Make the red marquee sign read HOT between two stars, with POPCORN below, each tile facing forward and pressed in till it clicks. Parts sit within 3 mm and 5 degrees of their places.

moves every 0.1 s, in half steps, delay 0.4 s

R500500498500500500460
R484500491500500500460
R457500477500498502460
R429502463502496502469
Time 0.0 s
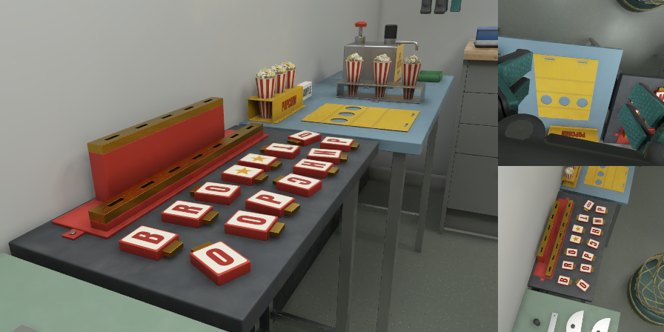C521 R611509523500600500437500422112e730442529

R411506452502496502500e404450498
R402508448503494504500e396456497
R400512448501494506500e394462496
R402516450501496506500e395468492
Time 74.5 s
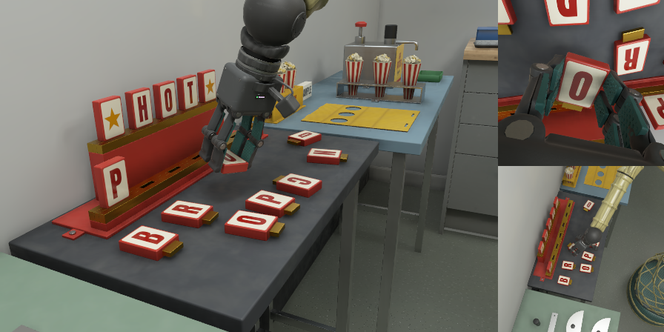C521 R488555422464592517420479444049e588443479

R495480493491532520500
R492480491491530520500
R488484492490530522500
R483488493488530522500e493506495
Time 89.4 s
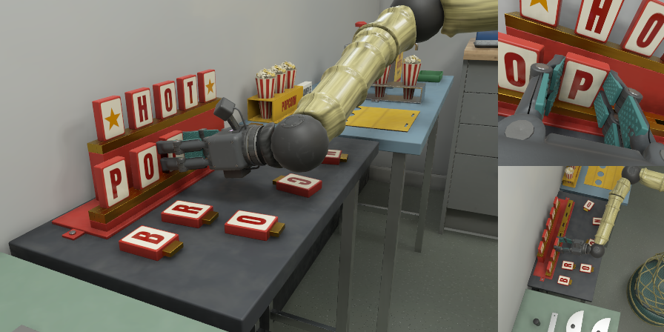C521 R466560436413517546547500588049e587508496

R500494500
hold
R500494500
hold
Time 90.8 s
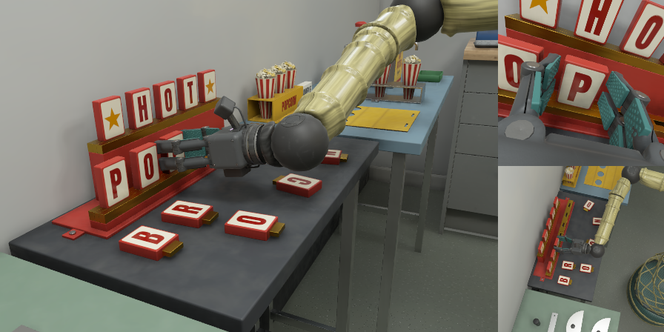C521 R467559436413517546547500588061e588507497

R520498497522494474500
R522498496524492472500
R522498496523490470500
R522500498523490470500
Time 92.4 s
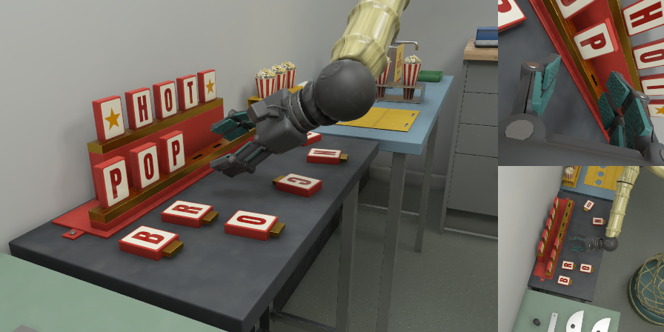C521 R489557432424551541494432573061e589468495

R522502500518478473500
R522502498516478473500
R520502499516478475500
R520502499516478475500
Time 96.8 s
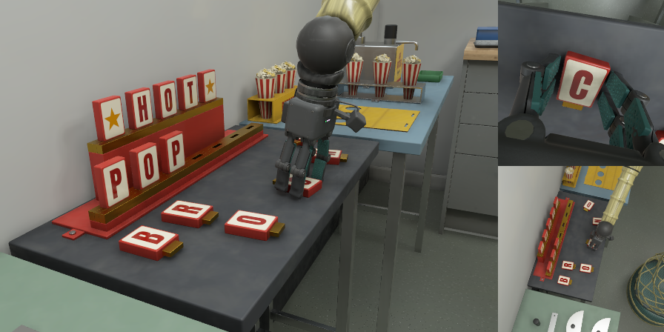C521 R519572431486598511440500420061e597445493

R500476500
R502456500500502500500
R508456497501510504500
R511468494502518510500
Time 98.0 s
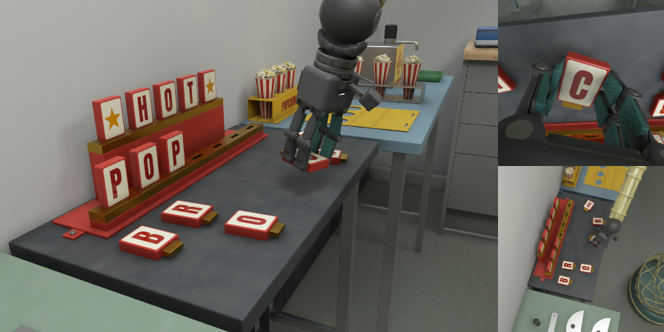C521 R522558429475596516420489440049e603429488

R483476509495532519500
R477478510494532521500
R473484511494530521500
R474488513492530522500
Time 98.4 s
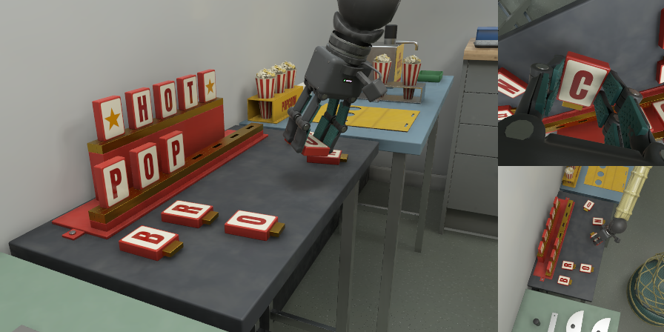C521 R522551429466592520411476462049e606423486

R472492513492530522500
R472494513492530522500
R472496513490528524500
R474496513490528524500
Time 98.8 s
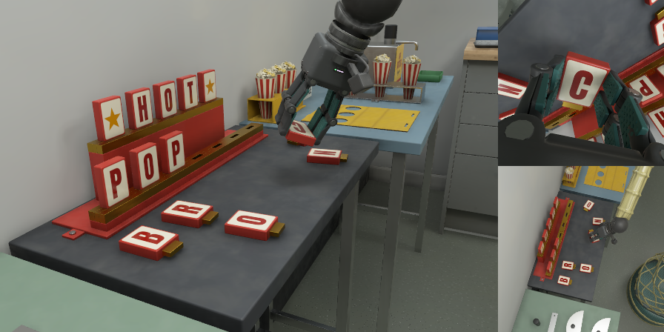C521 R517546432458587525409460485049e606422485

R474496513488528524500
R472498513488526524500
R472500513488526524500
R472500513486526525500e490536522
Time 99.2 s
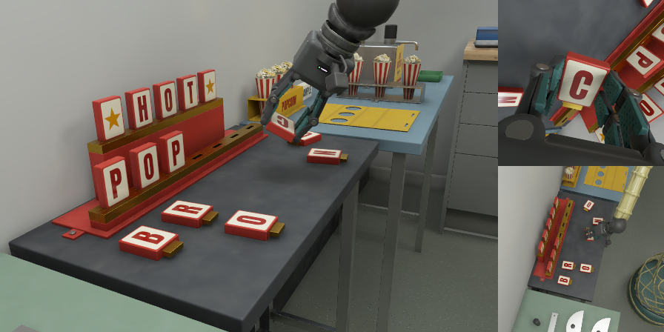C521 R511545435449581529417445508049e605425486

R474502513486524525500e490538524
R476504514486524525500e490538522
R474502513484524525500
R473502511484524525500
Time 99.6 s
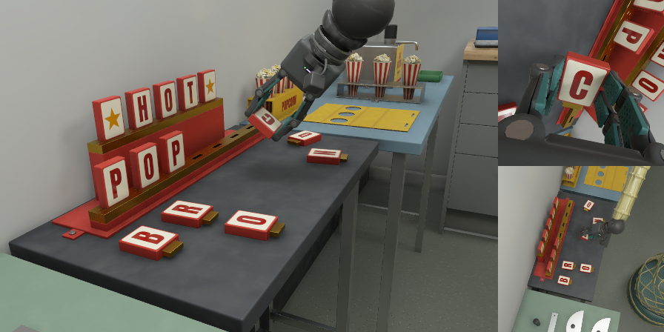C521 R505545438442574533432433530049e603431489

R474504513484522527500
R476504512484520527500
R476502512482520527500
R476504512482520527500
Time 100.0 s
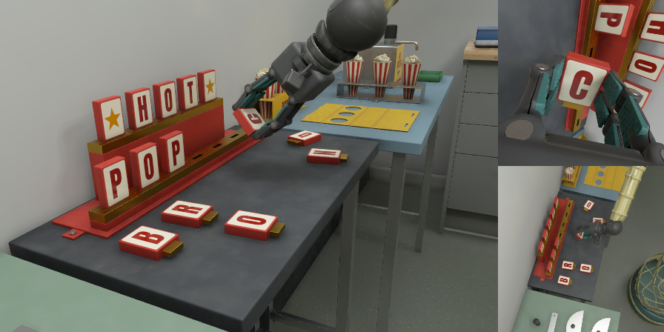C521 R499546441435567536452427549049e601440494

R475504510482520527500
R475504510480518528500
R476506512480518528500
R476506512480516528500
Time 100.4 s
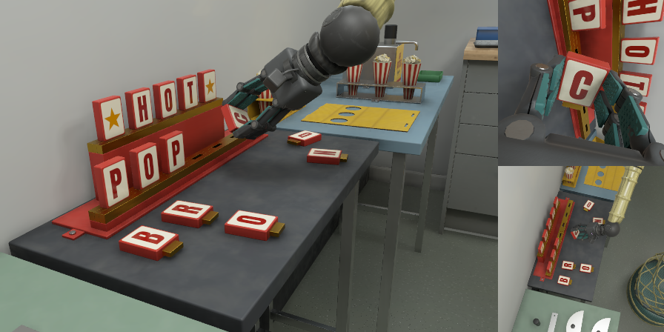C521 R493546444429558539476427565049e599450499

R475506510480516528500
R477506510478516528500
R477506510478514528500
R478506512478512528500
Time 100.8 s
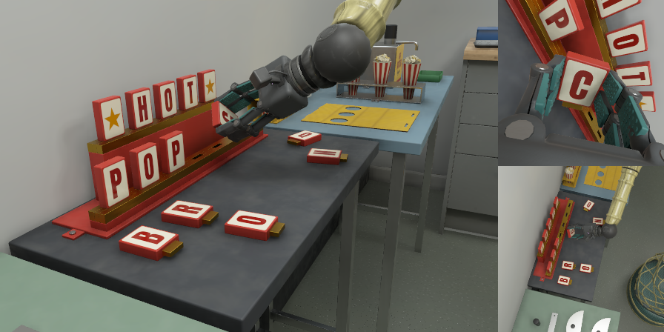C521 R488548446423549542501436576049e598461503

R478508512478512528500
R477508510479512530500
R479508510479512530500
R479508510476510528500
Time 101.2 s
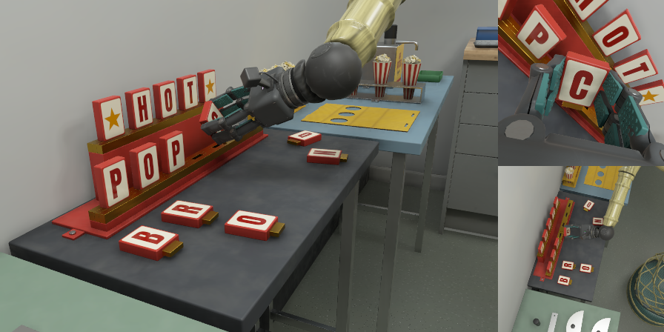C521 R483549449419539544522451584049e597474506

R483508507476508528500
R485508509478508528500
R489506506480506528500
R494504503482504523500
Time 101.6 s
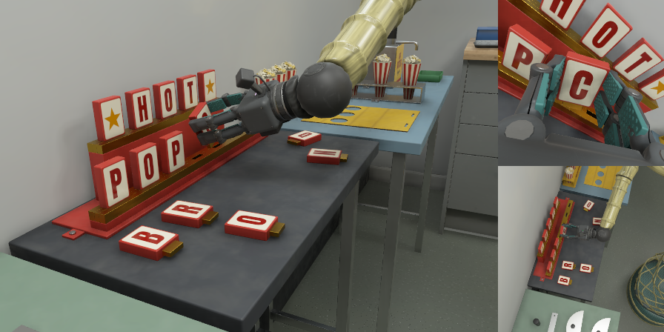C521 R478551451416529546538472588049e597487508

R498504500490502514500
hold
hold
hold
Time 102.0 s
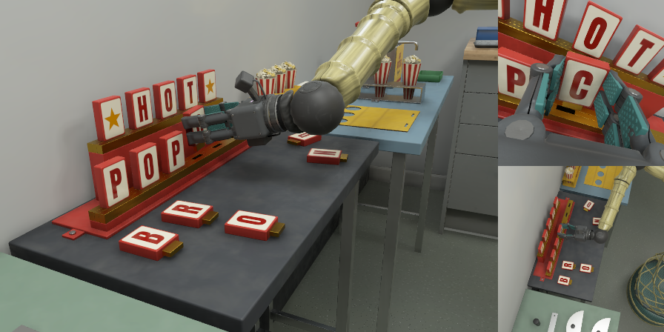C521 R475553453413519546546496589049e599498510

R500506500
R500514498
R502516498
R502516498
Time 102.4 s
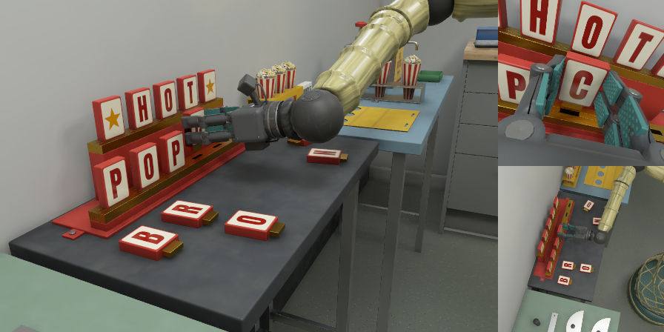C521 R475553453413517546547500588049e599500510

R500516500
R500516500
R500510500
R500504500
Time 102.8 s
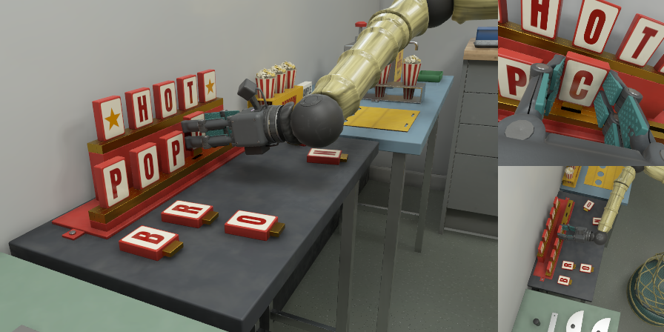C521 R475556453413517546547500588049e598502509

hold
hold
R500514500
R500524500
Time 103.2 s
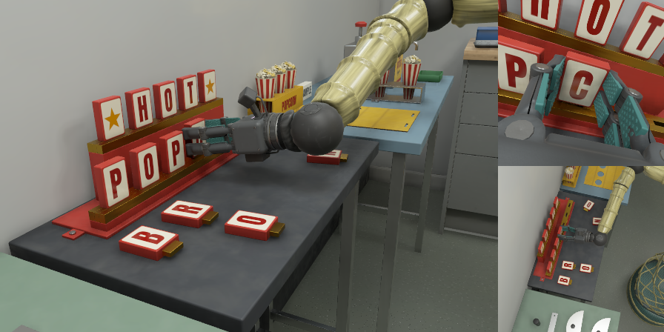C521 R475559453413517546547500588049e598503509

R500522500
R500522500
R500508500
R500496500
R500492500
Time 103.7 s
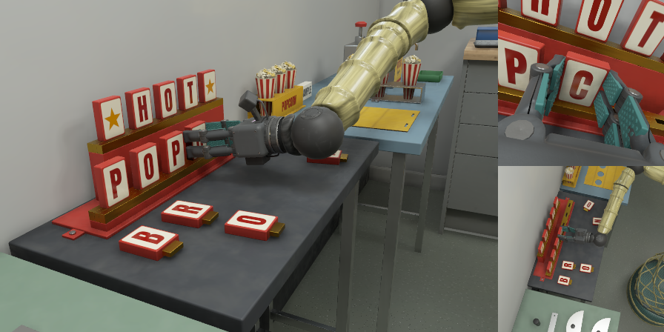C521 R475560453413516546547500588049e598504509

hold
hold
R500492500500500500512
hold
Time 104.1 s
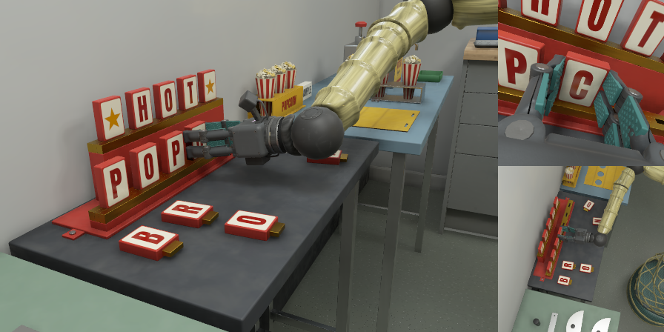C521 R475560453413516546547500588049e598504509

hold
hold
R511502492
R533496482
R542490473497500494500
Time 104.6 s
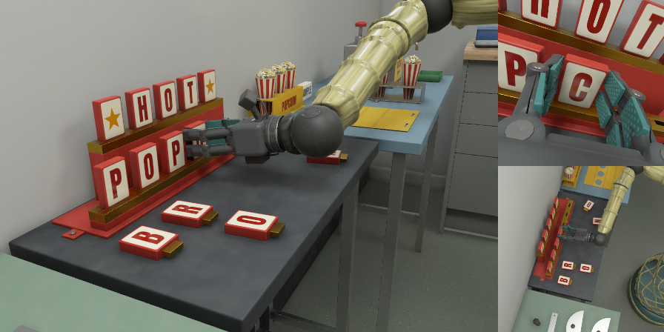C521 R475559453413516546547500588061e598503509

R533490466493500485500
R522494460490500477500
R516498453487500472500
R516500451484498468500
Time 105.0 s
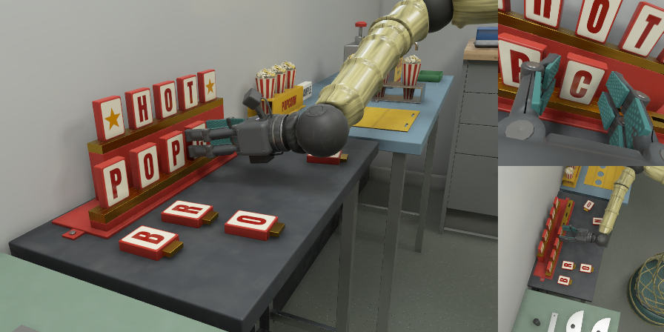C521 R480558450413517546547500588061e599503510

R516500451484498466500
R514500451484500466500
R512500451484500466500
R512502451484498466500
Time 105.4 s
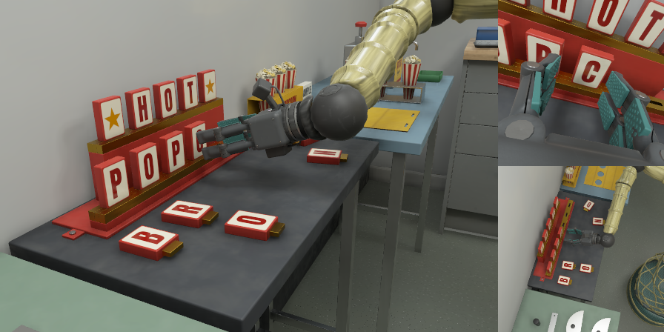C521 R484557441417536544546499589061e597499508

R512502453484498466500
R512502453484498466500
R512502451484498466500
R512504453484498468500
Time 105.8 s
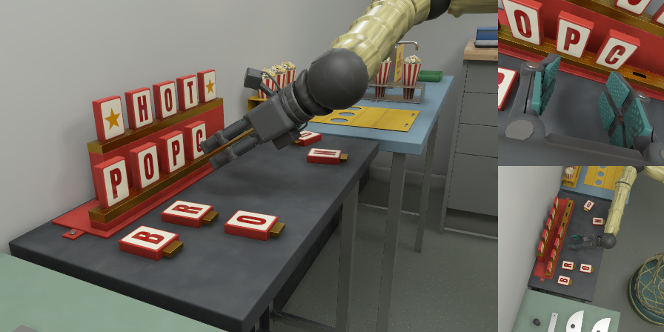C521 R487557430429560537546498589061e594496505

R511504456484498466500
R511504456484498466500
R511504456484500466500
R511506456484500466500
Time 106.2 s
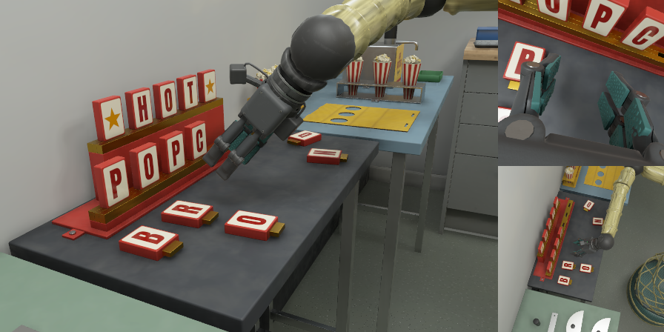C521 R490558420446580528544498590061e589495499

R511504456484498468500
R511506458484498468500
R509508460484498468500
R508510462484498468500
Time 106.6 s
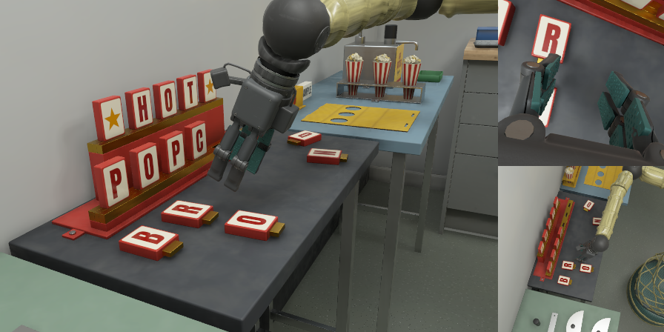C521 R492559410468593517543498590061e584497493

R508508466484498466500
R508510474484500468500
R504512485485500472500
R501508494491498481500
